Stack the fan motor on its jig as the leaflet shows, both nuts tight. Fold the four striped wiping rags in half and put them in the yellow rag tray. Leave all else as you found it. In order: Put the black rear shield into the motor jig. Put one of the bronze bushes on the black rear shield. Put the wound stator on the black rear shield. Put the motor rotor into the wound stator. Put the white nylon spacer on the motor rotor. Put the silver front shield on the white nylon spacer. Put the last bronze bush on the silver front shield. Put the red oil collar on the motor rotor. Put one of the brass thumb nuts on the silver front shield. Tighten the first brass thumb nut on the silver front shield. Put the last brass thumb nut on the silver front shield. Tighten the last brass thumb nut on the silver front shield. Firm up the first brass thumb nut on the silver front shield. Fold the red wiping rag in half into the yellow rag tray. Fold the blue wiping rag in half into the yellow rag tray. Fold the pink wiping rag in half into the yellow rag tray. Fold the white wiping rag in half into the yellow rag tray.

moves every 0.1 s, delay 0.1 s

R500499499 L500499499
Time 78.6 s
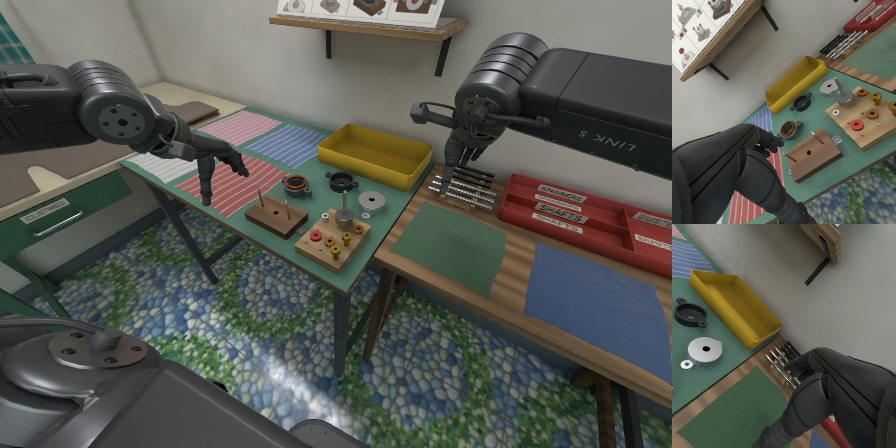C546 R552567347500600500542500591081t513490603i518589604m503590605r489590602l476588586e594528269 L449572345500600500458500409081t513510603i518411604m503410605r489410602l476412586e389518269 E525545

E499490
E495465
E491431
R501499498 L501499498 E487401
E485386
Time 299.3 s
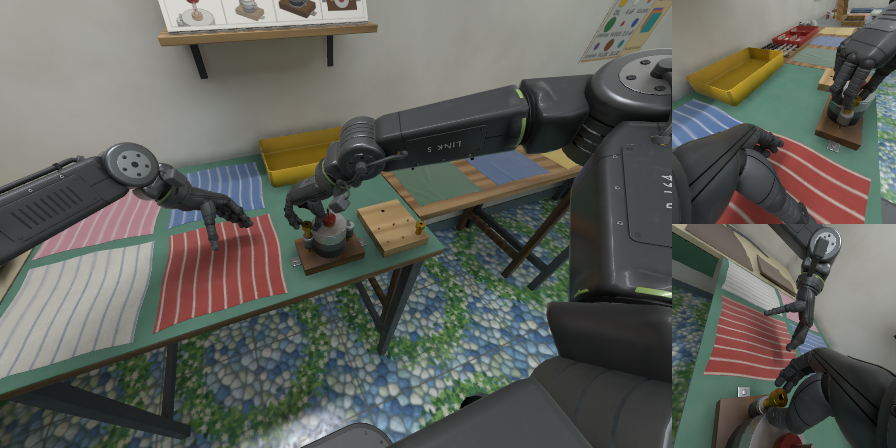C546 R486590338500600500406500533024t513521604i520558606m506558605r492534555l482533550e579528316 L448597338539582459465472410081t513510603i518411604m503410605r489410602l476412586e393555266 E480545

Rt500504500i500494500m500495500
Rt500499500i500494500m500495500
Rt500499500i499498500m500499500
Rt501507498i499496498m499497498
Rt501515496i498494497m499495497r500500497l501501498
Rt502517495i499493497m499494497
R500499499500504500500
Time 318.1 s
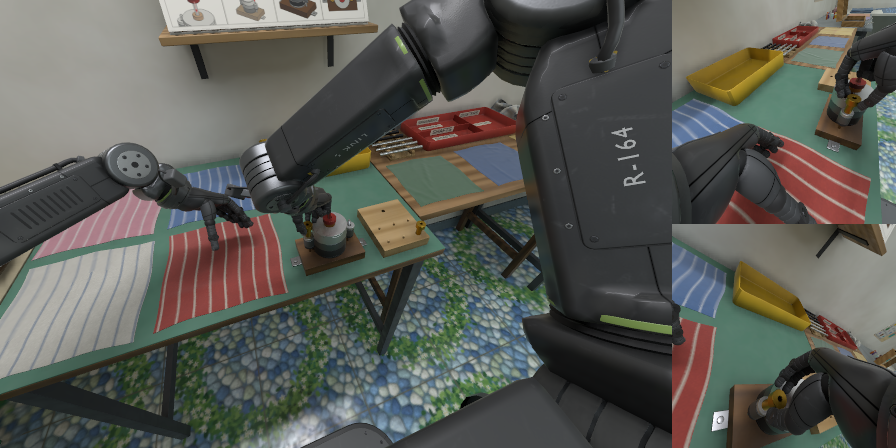C546 R487591339501600500526500597025t512520604i520557605m506558605r492534554l482533548e541503308 L448597338539582459465472410081t513510603i518411604m503410605r489410602l476412586e393555266 E480545

R500499498500441501500l500500501e572540524
R501499500500441501500e571546520
R501499500500442501500
R501499500501442501500l500500501
R501499500501441501500e545535503
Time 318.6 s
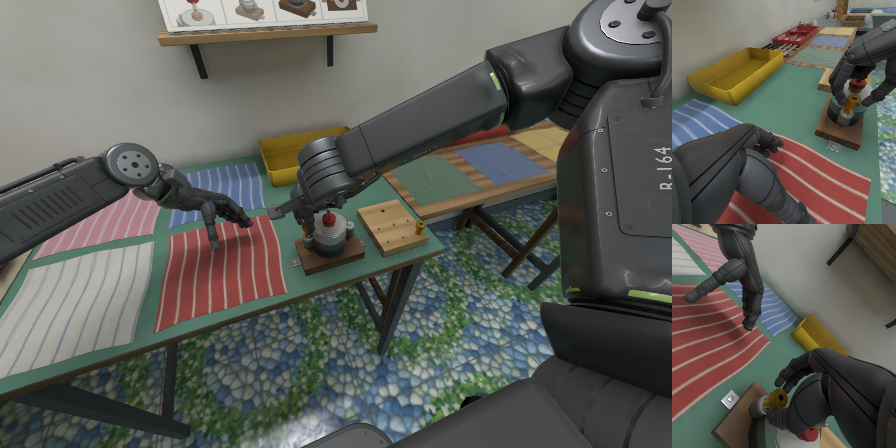C546 R486591338501600499450501587024t512521604i520557605m506558605r492534555l482533549e566516315 L448597338539583459465472410081t513510603i518411604m503410605r489410602l476412586e392555265 E480545

R501499500500445502500
R501499500500451502500
R501498501500464502500
R500498500500478502500
hold
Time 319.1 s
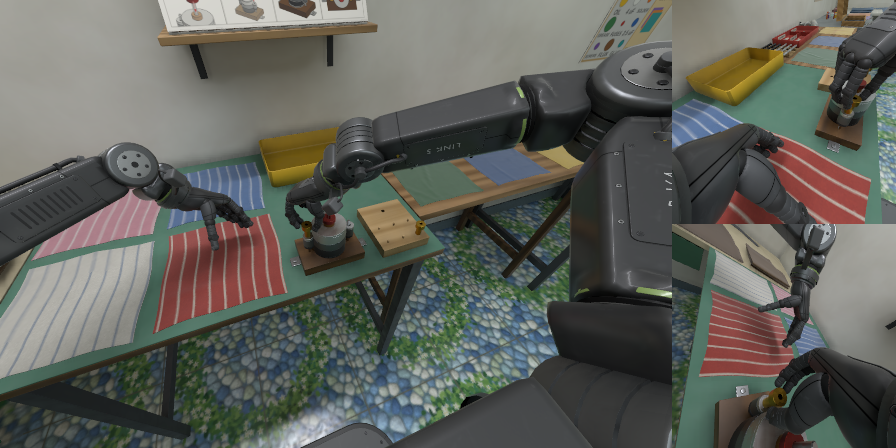C546 R486590338501600500409501541024t512521604i520557605m506558605r492534555l482533550e578526316 L448597338539583459465472410081t513510603i518411604m503410605r489410602l476412586e392555266 E480545

R500499499500496501500
hold
hold
hold
Rt500504500i500495500m499495500
hold
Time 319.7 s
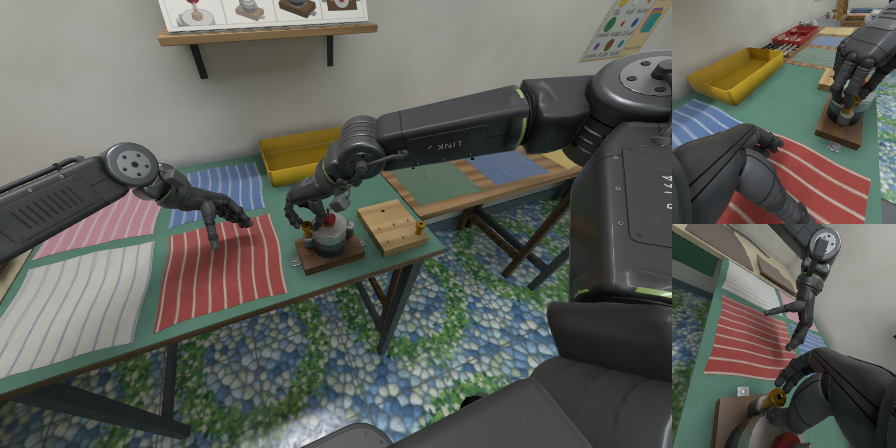C546 R486590338500600500406500533024t512521604i520557605m506557605r492534555l482533550e580528316 L448597338539582459465472410081t513510603i518411604m503410605r489410602l476412586e393555266 E480545

Rt500504500i500495500
Rt500499500i499498500m500495500
Rt500501500m500499500
Rt501508498i499495498m500497498r500500499l500500499
Rt502515496i499492498m500495497r500500497l500500498
Rt502518494i499491497m500492496
R500499499500504500500l501500498
R500499499500511500500t502517495i498490497r500500498l501501498
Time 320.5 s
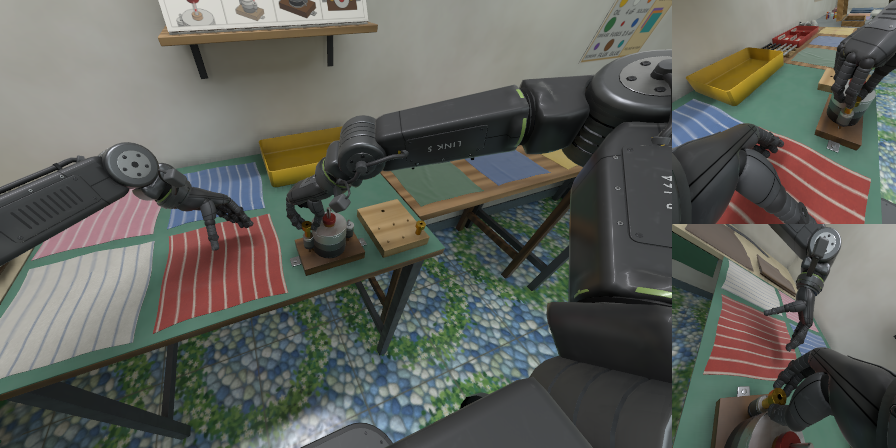C546 R486590338500600500406500533015t512525604i520553605m505552605r492534554l482533549e580528316 L448597338539582459465472410081t513510603i518411604m503410605r489410602l476412586e393555266 E480545

R500499499500520500500r500500498
R500499499500528500500r500500498l500500498
R500500499500534500500r500500498l500500498
R500499499501538500500e481485501
R500499500501539500500r500500498l500500498
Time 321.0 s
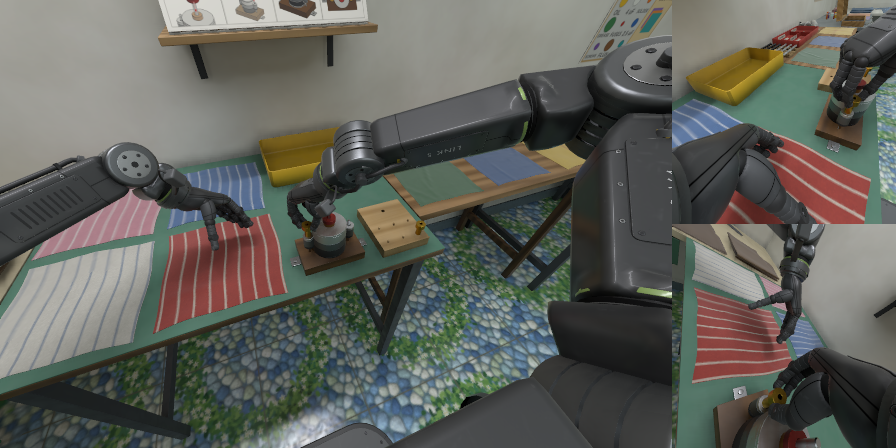C546 R486590338500600499417501556014t512525604i520552606m505552605r492534550l482534546e578525316 L448597338539582459465472410081t513510603i518411604m503410605r489410602l476412586e393555266 E480545

R500499500501540500500
R500499500501540500500
R500499500501540500500t503517494r500501499l500501499
R500499500500540500500e465488503
R500500500500540500500
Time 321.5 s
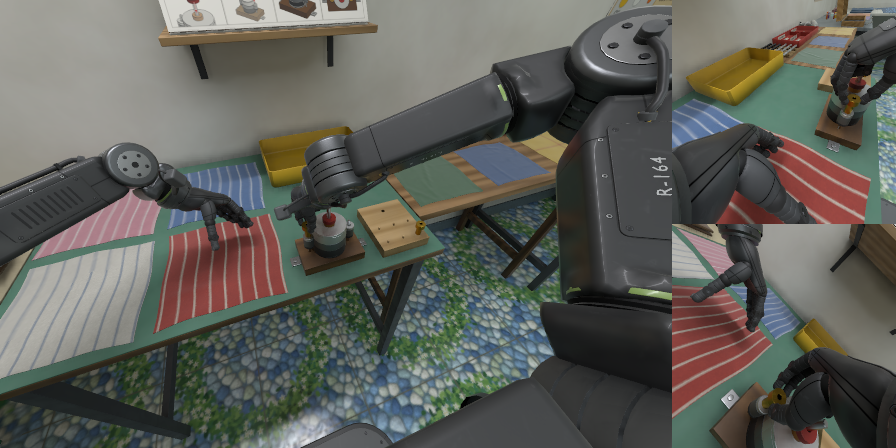C546 R486590339500600500451500587014t512525604i520552606m505552605r492534548l482534544e568520317 L448597338539582459465472410081t513510603i518411604m503410605r489410602l476412586e393555266 E480545

R500500499500540500500e457478495
R501499499501540500500m499493498r499501499e451469487
R501499499501540500500e447464480
R501499500501540500500e446467477
R501499500500540500500e449476479
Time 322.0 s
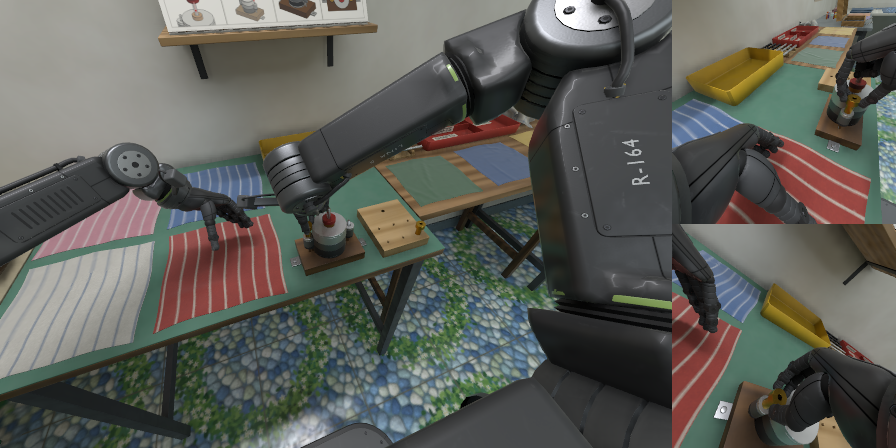C546 R486591338500600500507500600014t511525604i520552605m505552605r491536547l482535543e552511315 L448597338539582459465472410081t513510603i518411604m503410605r489410602l476412586e393555266 E480545

R501499500500540500500
R501499500500537500500
R501499500500533499500e470501495
R501499500500525499500t507518494
hold
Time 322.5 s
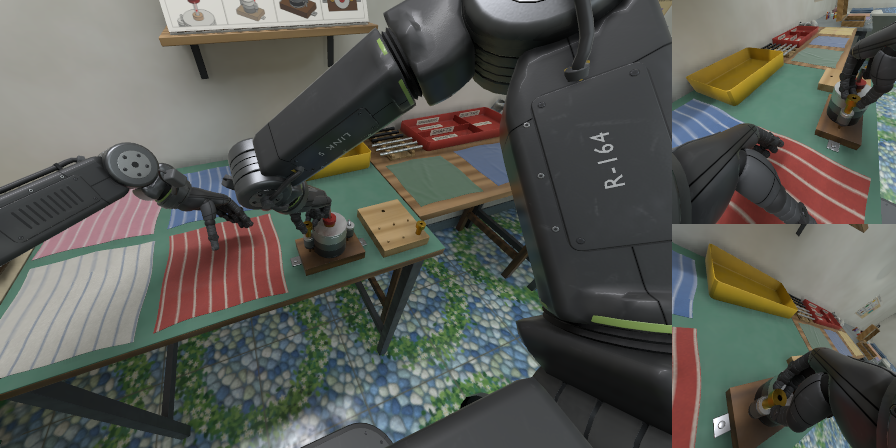C546 R487590339500600500555500583014t509524604i520551605m504551605r491536547l482535543e537505309 L448597338539582459465472410081t513510603i518411604m503410605r489410602l476412586e393555266 E480545

hold
hold
hold
Rt509518494
hold
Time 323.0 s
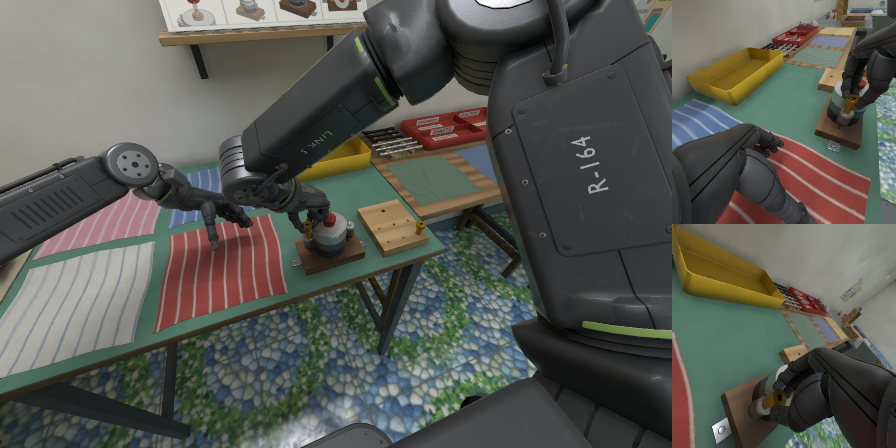C546 R487590339500600500566500575014t509525604i520551605m504551605r491536547l482535543e533505308 L448597338539582459465472410081t513510603i518411604m503410605r489410602l476412586e393555266 E480545

Rt506513496i499494498m500496498
Rt501504499i500498499m500499499
Rt499500500i500501500m500501500
Rt499499500m500502500
Rt500499500i500502500m500502500
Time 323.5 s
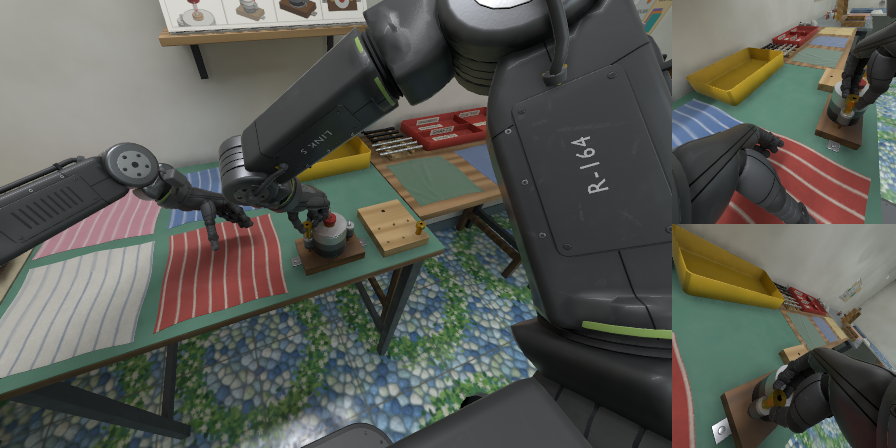C546 R487590339500600500566500575016t509523604i521552605m504552605r491536547l482535543e533505308 L448597338539582459465472410081t513510603i518411604m503410605r489410602l476412586e393555266 E480545

R501500499t500498500i500503500m500503500
Rt501497500i500504500m500504500
Rm500504500
Rt500499500m500504500
Rt500501500
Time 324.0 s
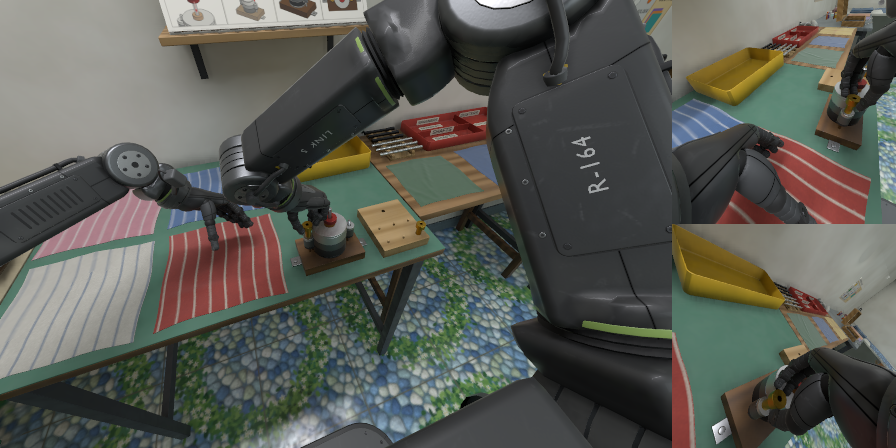C546 R487590339500600500566500575023t509520604i520556605m504555605r491536547l482535543e534505308 L448597338539582459465472410081t513510603i518411604m503410605r489410602l476412586e393555266 E480545

R501499499500498500500
R501499499500490500500e504497498
R501499499500479501500m499501501
R501500499500466501500
R501499499500456501500m500499500
